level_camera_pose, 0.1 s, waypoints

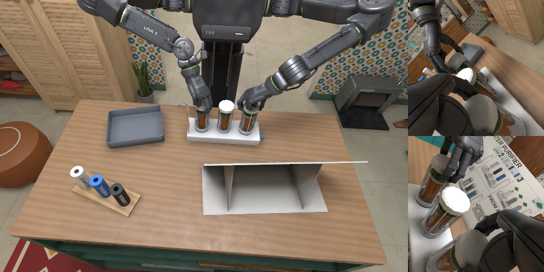R 3 606 589, -2 100 1, 56 2 -83, 49, tips 13 9 105, 20 71 105, 5 71 105, -8 34 50, -18 34 46. L 179 606 577, 2 100 0, 100 -2 -9, 49, tips 13 -8 105, 21 -70 105, 6 -70 105, -8 -33 51, -18 -33 46. Base. Camera 775, 1 80 59, 100 -2 0
R501652397498600501556502417049t500500500i500500500m500500500r500500500l500500500 L545652394502600500600498491049t500500500i500500500m500500500r500500500l500500500 B500500500

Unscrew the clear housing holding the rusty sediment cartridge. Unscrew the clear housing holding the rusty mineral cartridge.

R501652397500600500593500463034t502532493i498483498m500482496r500501498l500500498 L545652394501600501587499549036t503469493i498517497m499518495r500500498l500499498
